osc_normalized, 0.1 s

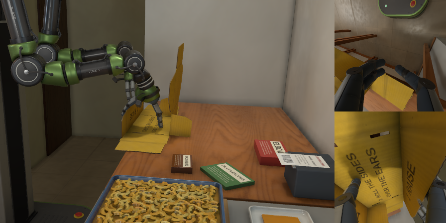R 483 -41 37, -20 36 -91, -96 11 26, 126, tips 0 -75 145, 12 74 146, -12 74 146. L 393 231 32, 20 -45 -87, 3 89 -46, 21, tips 0 19 145, 12 -19 146, -12 -18 147. Base. Camera 690 -1322 419, -9 96 -26, 99 10 3

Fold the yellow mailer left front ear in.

[0.000, 0.000, 0.000, 0.000, 0.000, 0.000, -0.85, 0.000, 0.000, 0.000, 0.000, 0.000, 0.000, 0.000, 0.000, 0.000, 0.006, -0.042, -0.003, 0.006, 0.003, 0.000, 0.66, 0.000, 0.000, 0.000, 0.000, 0.000, 0.000, 0.000, 0.000, 0.000, 0.000, 0.000, 0.000]
